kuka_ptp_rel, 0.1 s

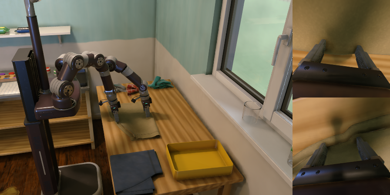R joints -38 38 52 75 -34 9 72, 381 37 23, 16 1 -99, 2 100 1, 80. L joints -17 78 9 46 -3 40 17, 605 35 31, 12 0 -99, 2 100 0, 81. Torso joints 733. Base. Camera 213 -1562 1074, 21 85 -49, 97 -23 1

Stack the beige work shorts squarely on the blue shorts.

R: PTP_REL {A1 0.04, A2 0.00, A3 -0.58, A4 0.54, A5 0.36, A6 0.02, A7 -0.66}
